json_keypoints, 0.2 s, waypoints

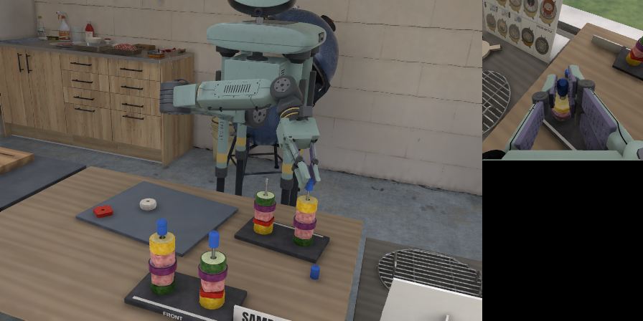R 805 318 172, 70 42 -58, 51 -86 0, 14. Base. Camera 1672 429 526, -89 -28 -35, -31 95 5
{"arm": {"points": [720.2, 268.2, 241.3, 795.8, 332.9, 172.2, 813.3, 303.7, 172.3]}, "base": [0.0, 0.0, 0.000]}

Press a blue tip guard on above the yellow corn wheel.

{"arm": {"points": [719.6, 268.5, 231.1, 798.6, 327.6, 162.0, 809.3, 309.6, 162.1]}, "base": [-0.2, 0.0, 0.000]}
